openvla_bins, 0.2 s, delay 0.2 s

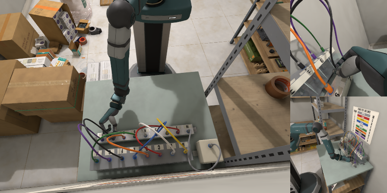R -162 193 767, 31 95 -9, -95 29 -11, 0, tips 15 37 124, 16 55 126, 6 44 67. Base. Camera 827, -3 -44 -90

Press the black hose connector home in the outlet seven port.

128 129 131 128 128 128 0 129 130 127 128 127 128 128 128 127 128 128 128
